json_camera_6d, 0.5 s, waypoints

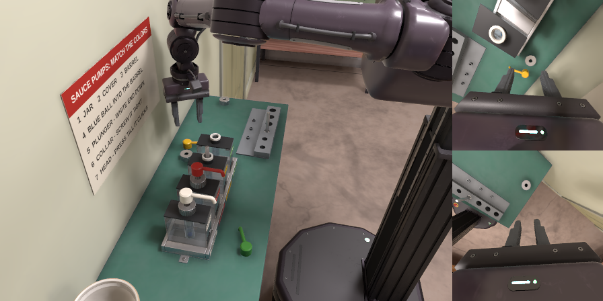R 47 -386 1174, -1 78 63, -47 -56 69, 25. L -103 -85 970, 0 78 63, -96 18 -23, 51. Base. Camera 1434, 0 -77 -63
{"right": {"position": [0.047, -0.386, 1.174], "rotation": [-0.884, 0.288, -0.368, -0.467, -0.556, 0.687], "gripper": 0.025}, "left": {"position": [-0.103, -0.085, 0.970], "rotation": [0.291, 0.602, -0.744, -0.957, 0.180, -0.228], "gripper": 0.051}, "base": [0.000, 0.000, 0.000]}

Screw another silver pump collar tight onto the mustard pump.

{"right": {"position": [0.046, -0.386, 1.173], "rotation": [-0.884, 0.288, -0.368, -0.467, -0.556, 0.688], "gripper": 0.025}, "left": {"position": [-0.118, -0.014, 1.039], "rotation": [0.654, 0.477, -0.588, -0.757, 0.410, -0.509], "gripper": 0.051}, "base": [0.000, 0.000, 0.000]}
